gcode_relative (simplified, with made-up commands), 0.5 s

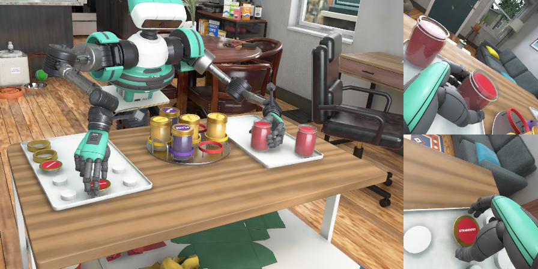R 688 -525 27, 1 -1 -100, 70 -71 1, 72, tips 15 3 124, 24 90 125, 6 91 125, -10 41 66, -21 39 60. L 727 58 57, 8 -97 -24, -100 -8 -1, 59, tips 15 -9 124, 21 -83 126, 4 -84 125, -12 -84 121, -27 -80 110. Base. Camera 1612 -965 580, -71 60 -37, 63 77 6

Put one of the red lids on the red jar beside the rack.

T1 G91 G1 X0.0 Y0.0 Z0.0 A0.0 B0.0 C0.0 S57.9
T1 M100 (thumb) 0.0 6.5 0.0
T1 M100 (index) -0.2 -7.1 0.2
T1 M100 (middle) 0.0 -7.3 0.0
T1 M100 (ring) 0.0 0.0 -2.3
T1 M100 (little) -0.3 0.0 -2.1
T2 G91 G1 X0.0 Y0.0 Z0.0 A0.0 B0.0 C0.0 S44.5
